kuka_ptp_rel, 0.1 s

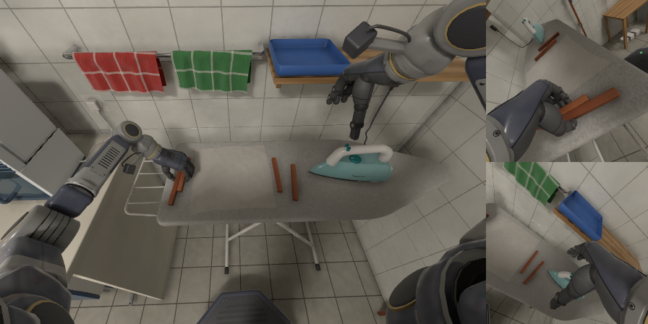R joints 58 95 -45 110 -99 107 -134, 433 -237 1244, 0 0 -100, 100 0 0, 96, tips 15 -12 123, 21 106 124, 4 106 125, -13 107 122, -28 104 102. L joints 39 61 -70 54 92 -83 -85, 544 201 895, 0 0 -100, 5 100 0, 32, tips 15 -21 124, 21 -67 126, 4 -68 125, -13 -69 122, -28 -90 109. Torso joints 637. Base. Camera 111 -5 1493, 64 -4 -77, -7 -100 0

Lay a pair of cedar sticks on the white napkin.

L: PTP_REL {A1 0.14, A2 0.38, A3 0.23, A4 0.57, A5 0.08, A6 -0.45, A7 0.61}
L: GRIP(16.6)
